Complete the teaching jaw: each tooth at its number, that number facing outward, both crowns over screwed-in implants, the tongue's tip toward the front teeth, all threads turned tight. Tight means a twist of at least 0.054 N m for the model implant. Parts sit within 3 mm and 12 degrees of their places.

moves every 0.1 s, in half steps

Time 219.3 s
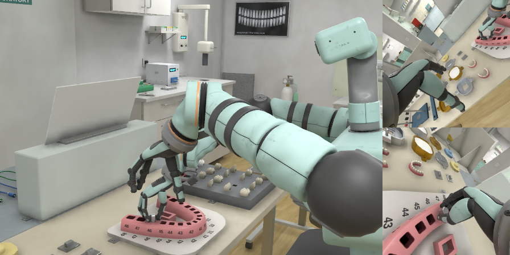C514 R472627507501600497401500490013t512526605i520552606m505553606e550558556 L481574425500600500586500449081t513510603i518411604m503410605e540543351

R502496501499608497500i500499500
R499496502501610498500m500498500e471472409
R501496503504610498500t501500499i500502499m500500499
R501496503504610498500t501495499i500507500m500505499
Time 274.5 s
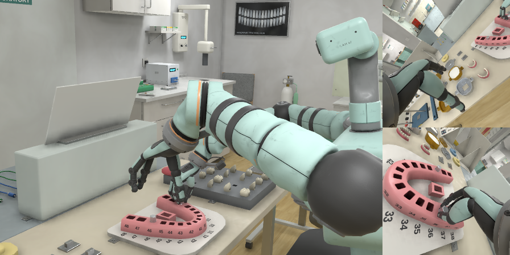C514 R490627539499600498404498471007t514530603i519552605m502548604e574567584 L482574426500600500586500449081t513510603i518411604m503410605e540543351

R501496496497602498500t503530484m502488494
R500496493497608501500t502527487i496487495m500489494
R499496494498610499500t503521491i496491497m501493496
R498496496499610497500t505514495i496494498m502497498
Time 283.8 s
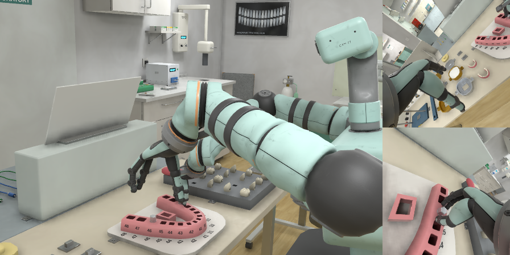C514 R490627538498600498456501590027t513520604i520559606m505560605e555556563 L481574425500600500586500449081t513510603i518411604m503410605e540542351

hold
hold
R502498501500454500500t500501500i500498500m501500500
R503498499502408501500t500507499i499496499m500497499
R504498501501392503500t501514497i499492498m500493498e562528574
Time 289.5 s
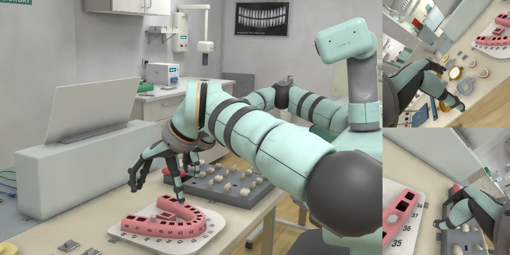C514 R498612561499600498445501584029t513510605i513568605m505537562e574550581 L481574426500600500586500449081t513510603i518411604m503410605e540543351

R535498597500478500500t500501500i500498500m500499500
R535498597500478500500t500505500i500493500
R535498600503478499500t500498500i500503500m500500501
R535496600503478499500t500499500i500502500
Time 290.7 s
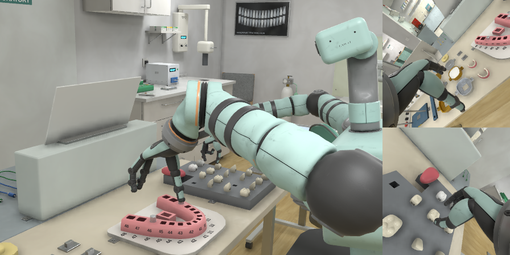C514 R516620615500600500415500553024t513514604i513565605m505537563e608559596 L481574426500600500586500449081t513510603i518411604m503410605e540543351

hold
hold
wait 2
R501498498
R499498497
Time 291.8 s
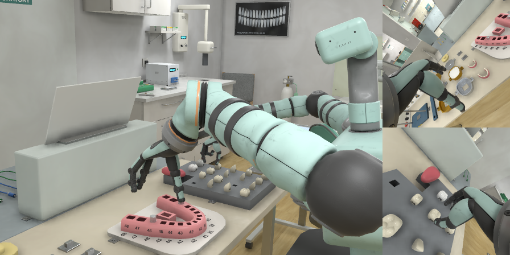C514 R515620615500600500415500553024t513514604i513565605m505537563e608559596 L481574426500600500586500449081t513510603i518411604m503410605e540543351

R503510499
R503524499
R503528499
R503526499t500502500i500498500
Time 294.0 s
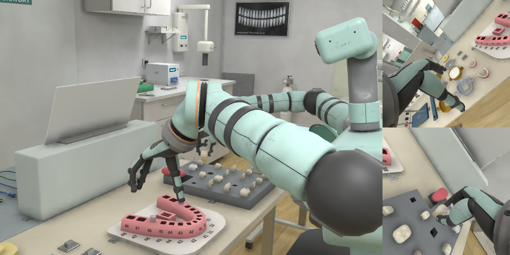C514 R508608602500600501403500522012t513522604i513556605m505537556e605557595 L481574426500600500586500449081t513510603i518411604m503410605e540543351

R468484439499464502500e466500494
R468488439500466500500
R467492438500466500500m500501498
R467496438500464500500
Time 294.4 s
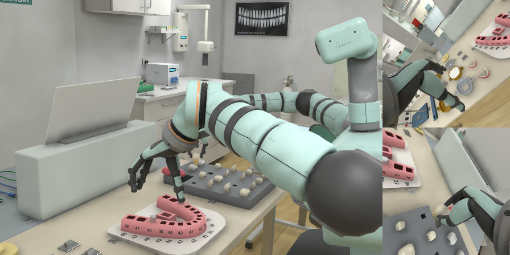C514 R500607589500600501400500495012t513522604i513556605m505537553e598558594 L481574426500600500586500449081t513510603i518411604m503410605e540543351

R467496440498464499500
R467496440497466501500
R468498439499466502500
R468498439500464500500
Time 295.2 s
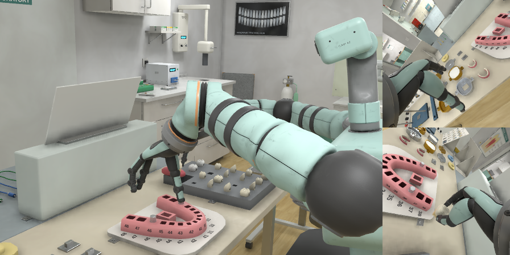C514 R485607562500600500417500444013t513522604i513556605m505538553e577565585 L481574425500600500586500449081t513510603i518411604m503410605e540543351

R469506441500466500500
R471516445499468502500
R476530453500474500500e454520460
R486536470502484501500
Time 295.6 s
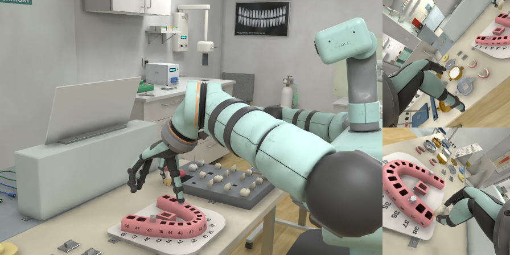C514 R478613551500600500431500427013t512522604i513556605m505538553e566569577 L481575425500600500586500449081t513510603i518411604m503410605e540543351

R494532487
R501520496
hold
hold
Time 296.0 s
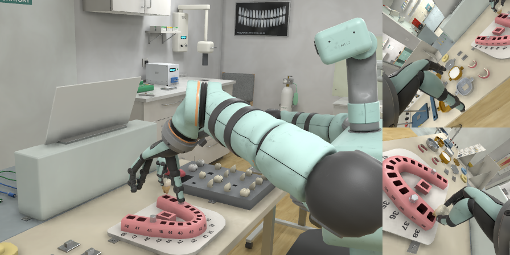C514 R478617549500600500432500427013t512522604i513556605m505538553e564572575 L481574425500600500586500449081t513510603i518411604m503410605e540543351

hold
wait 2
R503496502
R505496503
hold
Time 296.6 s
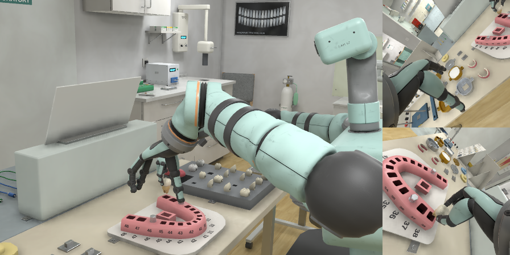C514 R478617550500600500432500427013t512522604i513556605m505538553e564572576 L481574425500600500586500449081t513510603i518411604m503410605e540543351

hold
hold
R504512501
R504526501500498500500
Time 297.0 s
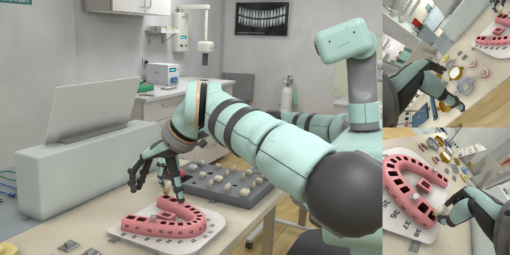C514 R478619550500600500432500427013t512522604i513556605m505538553e565573576 L481574425500600500586500449081t513510603i518411604m503410605e540543351

R503528499
R503528499502498501500
R504524498
R503518499
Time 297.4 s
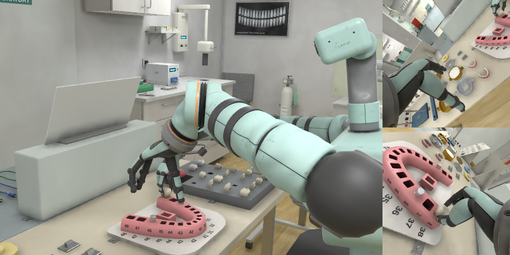C514 R478625550499600501433500426013t512522604i513556605m505538553e564577575 L481574425500600500586500449081t513510603i518411604m503410605e540543351

R504512501t503517495
R504508501t502513497i501488497
R503500499t501504499i501496499
Rt499499500i500501500
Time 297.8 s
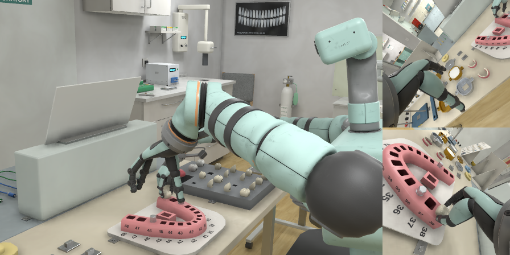C514 R478627550499600501433500426014t513521604i513557605m505538553e564578575 L481574425500600500586500449081t513510603i518411604m503410605e540543351

Rt499499500
Rt499498500i500502500
Rt500498500i500502500
Rt500496500i500504500
Rt500499500i500501500
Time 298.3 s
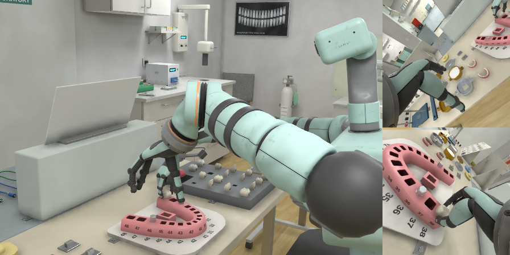C514 R478627550499600501433500426019t512518604i513561605m505538553e564578575 L481574425500600500586500449081t513510603i518411604m503410605e540543351

R503482502t500495500i500504500m500499503
R503460502t501500500i500501500m500499506
R513448502500508500500t500495500i500505500m500498506
R528446504500520500500m500499506e528458530
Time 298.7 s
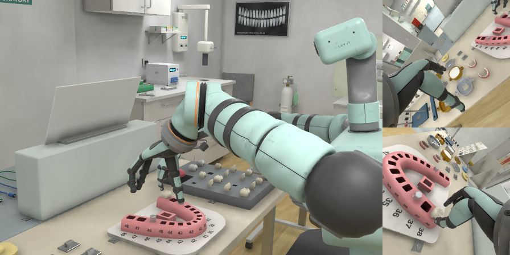C514 R479619550499600501430500429022t513515604i513564605m505536558e566574577 L481575425500600500586500449081t513510603i518411604m503410605e540543351

R541454510500528500500m500500504
R553466513500532500500m500501503
R559478512498534499500m500501502
R562486512498536499500
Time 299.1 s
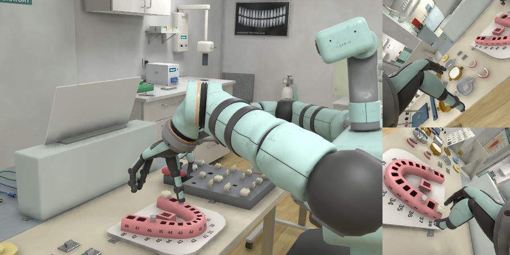C514 R491613552500600502414500449026t512512604i513566605m505537562e578565586 L481574425500600500586500449081t513510603i518411604m503410605e540543351

R563490513498536499500
R563492513498534499500
R563496513498534499500
R562498514498536499500
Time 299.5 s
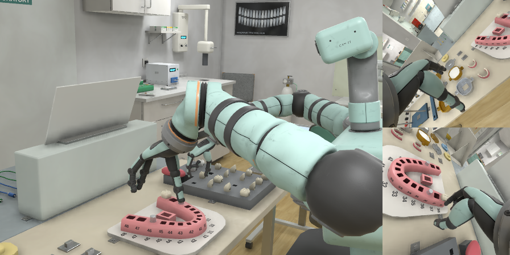C514 R504612555500600501403500474027t512512604i513566605m505537562e591559592 L481574425500600500586500449081t513510603i518411604m503410605e540543351

R561498513498536499500
R562496512498534499500
R563496513498534499500
R562498512500536500500
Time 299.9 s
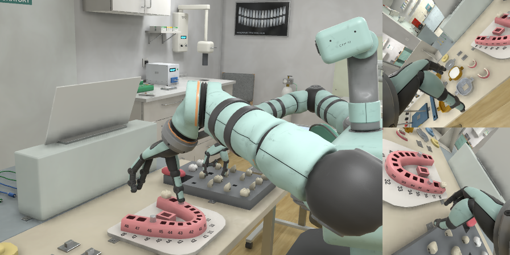C514 R518612558499600500400499501027t512512604i513566605m505537562e604555595 L481574426500600500586500449081t513510603i518411604m503410605e540543351

R562498512501536498500
R563498513499536497500
R561502513498536499500
R561506513498534499500
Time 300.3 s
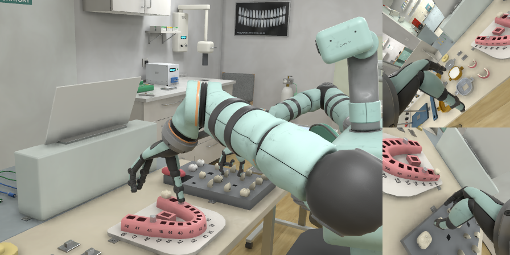C514 R531612561499600500404499528027t512512604i513566605m505537562e614552595 L481574426500600500586500449081t513510603i518411604m503410605e540543351

R559512512499534497500
R556520513501536498500
R544528510500530500500
R528532504498520499500
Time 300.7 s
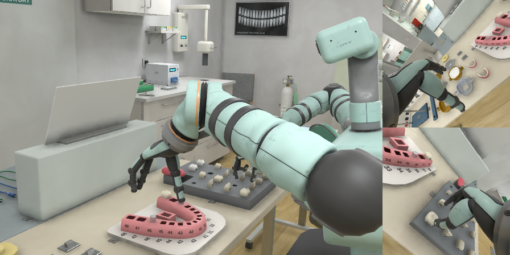C514 R541618563499600500413499550027t512512604i513566605m505537562e620553595 L482574426500600500586500449081t513510603i518411604m503410605e540542351

R515524503499512497500
R506510502501504498500
hold
hold
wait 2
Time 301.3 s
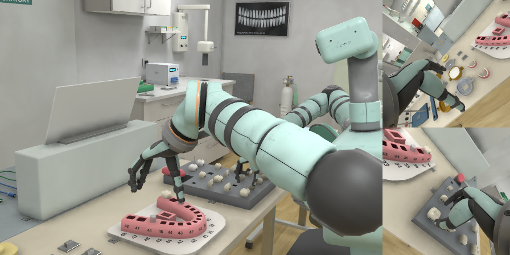C514 R543620564500600500415500553027t512512604i513566605m505537562e619554596 L481574426500600500586500449081t513510603i518411604m503410605e540542351

R501498498
hold
R501498498
hold
hold
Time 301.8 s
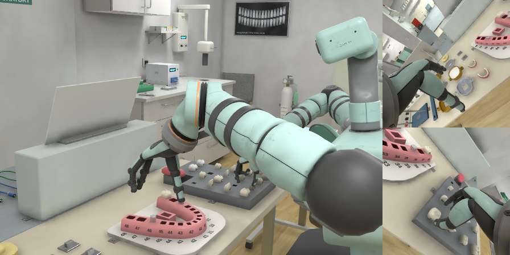C514 R542620563500600500415500552027t512512604i513566605m505537562e619555596 L481574426500600500586500449081t513510603i518411604m503410605e540542351

R503500499
R502512501
R500524500
R500528500
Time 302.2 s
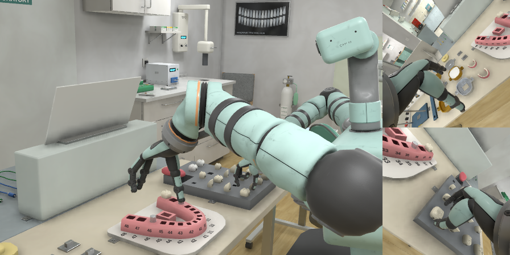C514 R542624563500600500415500553027t512512604i513566605m505537562e618556596 L481574426500600500586500449081t513510603i518411604m503410605e540542351

R503526499t501503500i500497500
R503520499t501509500i500492500
R503512499t500502500i500498500
R503506499t500508499i500493499m500500499
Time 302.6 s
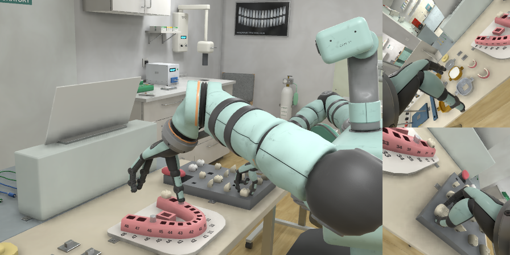C514 R542629563500600500415500553020t513517604i513561605m505537562e617560596 L481574426500600500586500449081t513510603i518411604m503410605e540542351

R501502498t500502500i500497500m500500501
R501500498t500504500i500495500m500500501
Rt500500501i500499500m500500501
Rt501507499i501493499m500500498
Rt501514496i502487496
R503494499t501517495i502484495m500500497
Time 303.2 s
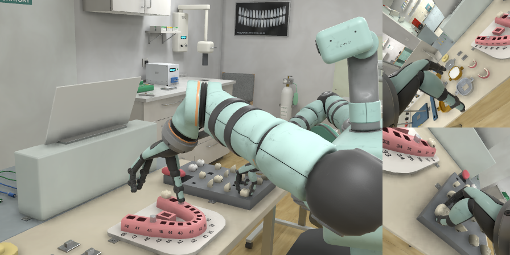C514 R542629563500600500415500553014t513520604i513558605m505537561e617560596 L481574426500600500586500449081t513510603i518411604m503410605e540542351

R503474499m500500497e502482497
R500450500t501517495i502483495e508466495 Le500492500
R497434498500492500500m500500497 Le497504501
R490430493500484500500
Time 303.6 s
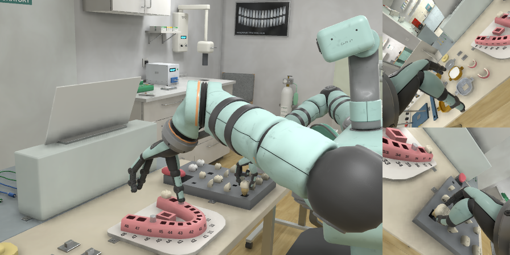C514 R542620563500600500414500550013t513521604i513558605m505537558e619554596 L482574426500600500586500449081t513510603i518411604m503410605e540542351

R473438490500474500500
R458452487500466500500m500500497
R452466485499464502500
R447474482499462502500
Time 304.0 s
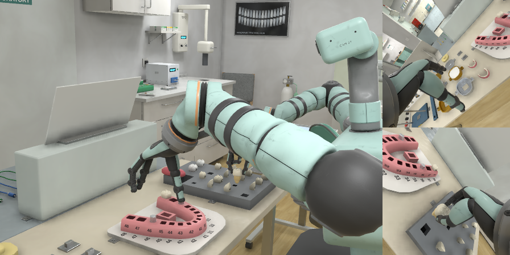C514 R533610561500600500404500529013t513521604i513558605m505537555e617551595 L481574426500600500586500449081t513510603i518411604m503410605e539543351

R445482481500462500500m500501498
R444486480500462500500
R444488480501462503500
R445492481501462503500e449508493
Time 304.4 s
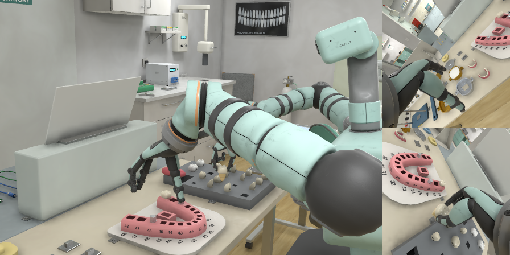C514 R520607556501600500400501500014t513521604i513558605m505538553e607552595 L481574426500600500586500449081t513510603i518411604m503410605e540543351

R445494481499464502500e446510491
R444496480499464502500e446516491
R444498480499462502500e446516488
R444498480501462503500e441522485
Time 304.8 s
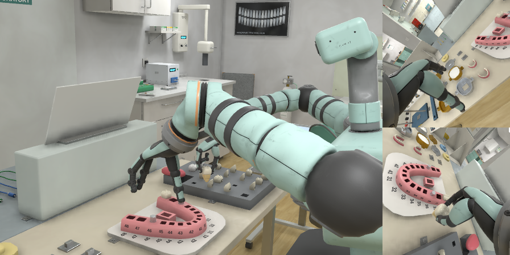C514 R507607552501600500404501471014t513521604i513558605m505538553e595554592 L481574426500600500586500449081t513510603i518411604m503410605e540543351

R444496480501464503500
R445498481500464500500
R443500482502462501500
R445506481501462503500
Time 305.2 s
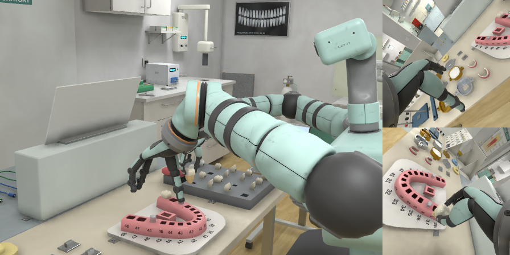C514 R494607548501600500416501445014t513521604i513558605m505538553e581560587 L481574426500600500586500449081t513510603i518411604m503410605e540543351

R450516482501466503500
R458530484501470503500
R472536491502482501500
R486536496
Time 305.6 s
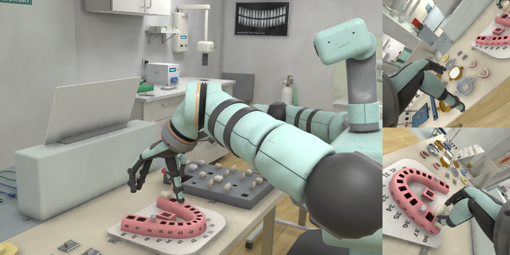C514 R484613544501600500430500429014t513521604i513558605m505538553e570568581 L481575425500600500586500449081t513510603i518411604m503410605e540543351

R497520498
hold
R504498501
hold
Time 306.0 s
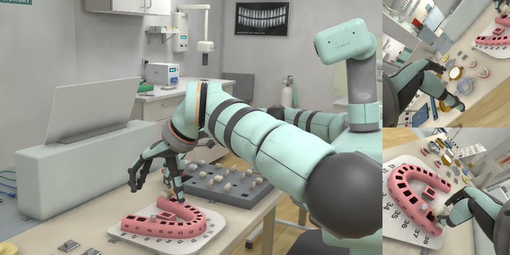C514 R484616544500600500430500429014t513521604i513558605m505538553e569570580 L481574425500600500586500449081t513510603i518411604m503410605e540543351

R503500502
R503512502
R503524502
R502528501498502499500
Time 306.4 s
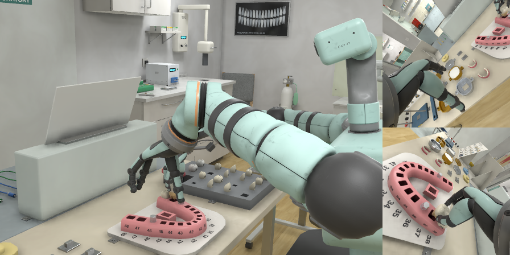C514 R484620544500600500430501429014t513521604i513558605m505538553e569572580 L481574425500600500586500449081t513510603i518411604m503410605e540543351

R503528499
R503524499
R503518499
R503512499
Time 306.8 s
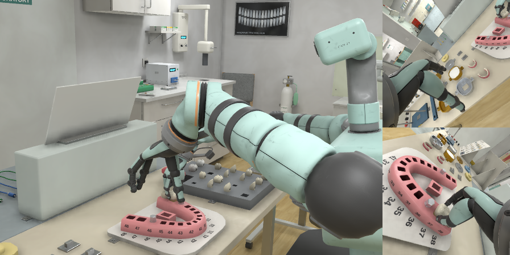C514 R484626544501600500429501429014t513521604i513558605m505538553e569575579 L481574425500600500586500449081t513510603i518411604m503410605e540543351

R503508499t502513497i502487497
R502500501t501504499i501496499
Rt500499500i500501500
R503496499i500501500
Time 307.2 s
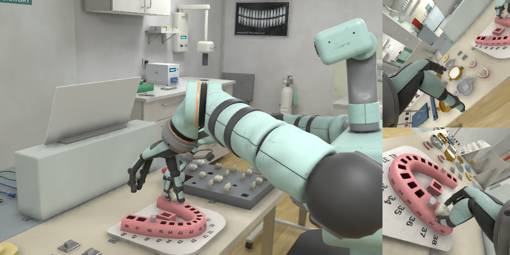C514 R484627544501600500429500429016t513519604i513559605m505538553e569576579 L481574425500600500586500449081t513510603i518411604m503410605e540543351

Rt500498500i500502500
Rt500498500i500502500
Rt500497500i500504500
Rt500497500i500502500
Rt500497500i500502500m500499503
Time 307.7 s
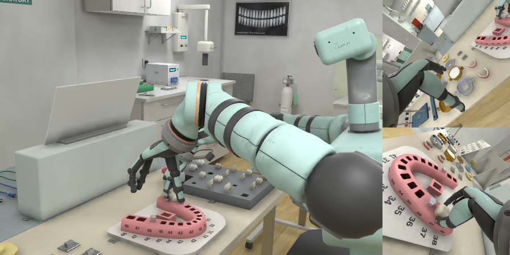C514 R484627544501600500429500429021t513516604i513562605m505538553e569576579 L481574425500600500586500449081t513510603i518411604m503410605e540543351

Rm500500505
R504496501i499501500m500500505
Rm500500505
Ri500501500m500499504
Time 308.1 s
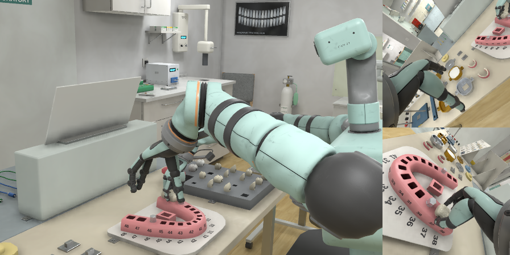C514 R484627544501600500429500429023t513515604i513563605m505537559e569576579 L481574425500600500586500449081t513510603i518411604m503410605e540543351

Ri500501500m500499504
hold
R503486502
R503464502e498476499
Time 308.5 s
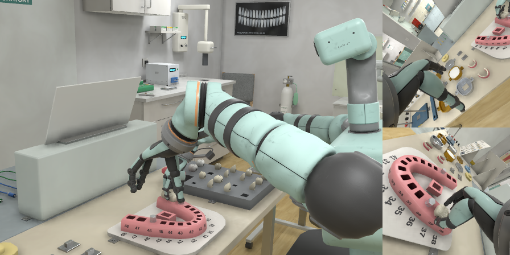C514 R484625544501600500429501429023t513515604i513564605m505536562e569576579 L481575425500600500586500449081t513510603i518411604m503410605e540543351

R513448506500506500500t500501500i500499500
R531440515500518500500
R549450527500526500500
R561464538500532500500
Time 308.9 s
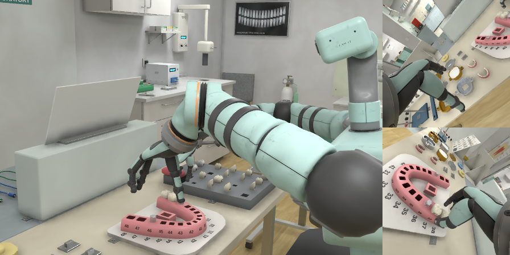C514 R491614549500600500419501441022t513516604i513563605m505536562e576566585 L481575425500600500586500449081t513510603i518411604m503410605e540543351

R570478543500534500500
R574488544498534499500
R574492544498534499500
R571496544498536499500
